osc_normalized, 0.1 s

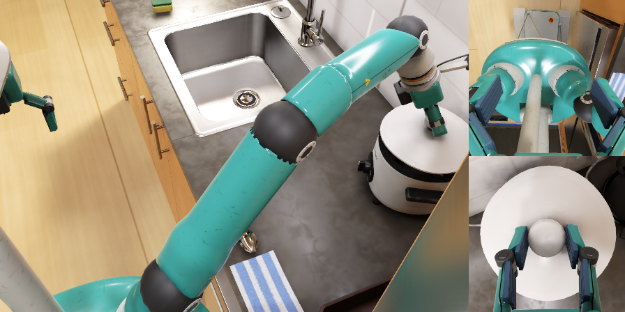R 160 -788 222, -18 -47 -87, -94 35 0, 42. L 302 -39 344, 0 0 -100, 0 -100 0, 96. Camera -293 -171 906, 59 -24 -77, -38 -93 0

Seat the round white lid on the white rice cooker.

[0.001, -0.001, -0.026, 0.016, 0.039, 0.000, 0.40, 0.000, 0.000, 0.000, 0.000, 0.000, 0.000, -1.00]
